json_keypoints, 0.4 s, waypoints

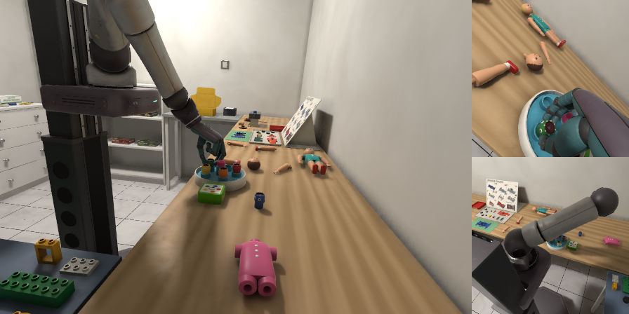R 384 33 859, 0 0 -100, 98 22 0, 21, tips 15 27 124, 24 63 125, 7 63 125, -10 42 56, -22 41 51. Base. Camera 598 -725 1116, -16 94 -29, 98 18 6
{"arm": {"points": [383.3, 33.2, 979.1, 363.4, 28.4, 859.1, 403.6, 37.6, 859.1], "thumb": [14.9, 26.9, 124.3], "index": [23.7, 62.9, 125.3], "middle": [6.7, 63.4, 125.2], "ring": [-10.3, 42.0, 56.1], "little": [-21.6, 41.0, 51.3]}, "base": [0.0, 0.0, 0.000]}

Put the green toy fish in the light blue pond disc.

{"arm": {"points": [383.4, 32.9, 994.1, 360.9, 27.6, 874.1, 406.2, 37.9, 874.2], "thumb": [15.1, 23.4, 124.5], "index": [24.0, 66.3, 125.5], "middle": [6.8, 66.6, 125.3], "ring": [-10.5, 42.2, 55.7], "little": [-21.1, 41.0, 51.4]}}
